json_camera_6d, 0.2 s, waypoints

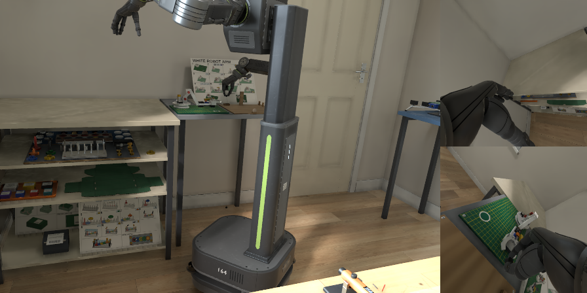R 38 -304 2115, -13 89 43, -93 4 -37, 3, tips 12 28 104, 13 49 106, 6 38 53, -8 36 47, -18 36 43. L -343 -429 1369, -6 96 29, 86 20 -46, 81, tips 13 10 103, 18 -89 104, 3 -90 105, -11 -90 102, -24 -88 86. Base. Camera 1205, 6 -96 -29
{"right": {"position": [0.038, -0.304, 2.115], "rotation": [0.345, 0.449, -0.824, -0.929, 0.037, -0.368], "gripper": 0.003, "thumb": [0.012, 0.028, 0.104], "index": [0.013, 0.049, 0.106], "middle": [0.006, 0.038, 0.053], "ring": [-0.008, 0.036, 0.047], "little": [-0.018, 0.036, 0.043]}, "left": {"position": [-0.343, -0.429, 1.369], "rotation": [0.500, -0.221, 0.837, 0.864, 0.197, -0.464], "gripper": 0.081, "thumb": [0.013, 0.010, 0.103], "index": [0.018, -0.089, 0.104], "middle": [0.003, -0.090, 0.105], "ring": [-0.011, -0.090, 0.102], "little": [-0.024, -0.088, 0.086]}, "base": [0.000, 0.000, 0.000]}

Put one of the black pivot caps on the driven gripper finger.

{"right": {"position": [-0.022, -0.304, 2.111], "rotation": [0.478, 0.445, -0.757, -0.864, 0.081, -0.497], "gripper": 0.000, "thumb": [0.013, 0.037, 0.101], "index": [0.015, 0.040, 0.102], "middle": [0.006, 0.038, 0.053], "ring": [-0.008, 0.036, 0.047], "little": [-0.018, 0.035, 0.044]}, "left": {"position": [-0.344, -0.428, 1.369], "rotation": [0.500, -0.223, 0.837, 0.864, 0.196, -0.464], "gripper": 0.081, "thumb": [0.013, 0.010, 0.103], "index": [0.018, -0.089, 0.104], "middle": [0.003, -0.090, 0.105], "ring": [-0.011, -0.090, 0.102], "little": [-0.024, -0.088, 0.086]}, "base": [0.000, 0.000, 0.000]}
